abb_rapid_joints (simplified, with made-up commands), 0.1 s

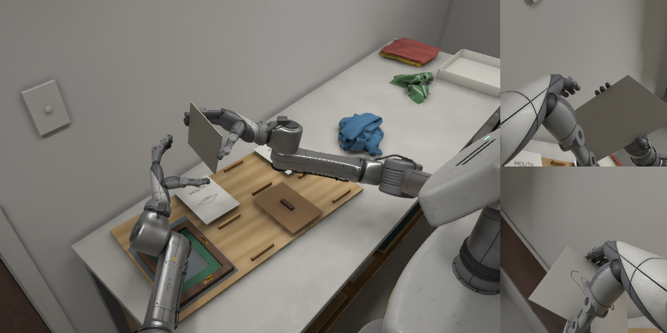R joints 41 39 -36 89 -25 11 157, 726 -65 1059, 8 100 0, 94 -8 34, 104, tips 8 -19 128, 25 120 131, 6 119 132, -11 120 128. L joints 47 30 -49 81 21 16 111, 750 -25 992, -4 -100 8, -94 1 -34, 104, tips 7 26 126, 25 -129 125, 7 -129 125, -11 -129 121. Torso joints 621. Base. Camera 39 442 1677, 54 -53 -65, -71 -70 -2
T_ROB_R: MoveAbsJ [41.0,38.8,-36.1,89.2,-25.5,10.7,156.5], v10, fine, tool0;
T_ROB_R: g_MoveTo 103.7;
T_ROB_R: Set_thumb [7.7,-19.3,128.2];
T_ROB_R: Set_index [25.1,120.0,131.1];
T_ROB_R: Set_middle [6.2,118.6,132.1];
T_ROB_R: Set_ring [-11.5,119.9,127.8];
T_ROB_L: MoveAbsJ [46.7,29.7,-49.2,80.6,20.9,16.2,110.9], v10, fine, tool0;
T_ROB_L: g_MoveTo 103.7;
T_ROB_L: Set_thumb [6.8,26.5,125.5];
T_ROB_L: Set_index [24.6,-128.8,124.8];
T_ROB_L: Set_middle [6.5,-128.8,124.8];
T_ROB_L: Set_ring [-11.3,-129.4,120.9];
Set_torso [621.0];
Set_base [0.0,0.0,0.0];

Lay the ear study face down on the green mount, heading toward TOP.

T_ROB_R: MoveAbsJ [41.0,38.9,-36.1,89.2,-25.5,10.8,156.5], v10, fine, tool0;
T_ROB_R: Set_thumb [6.7,-3.4,132.2];
T_ROB_R: Set_index [24.2,108.9,134.8];
T_ROB_R: Set_middle [6.1,114.5,132.4];
T_ROB_R: Set_ring [-11.5,118.9,127.8];
T_ROB_L: MoveAbsJ [46.5,27.7,-48.1,80.8,20.2,14.4,109.4], v80, fine, tool0;
T_ROB_L: Set_thumb [6.9,26.4,125.6];
T_ROB_L: Set_index [24.6,-129.1,124.0];
T_ROB_L: Set_middle [6.6,-129.4,125.0];
T_ROB_L: Set_ring [-11.3,-128.9,121.5];
Set_base [-0.1,0.0,0.0];
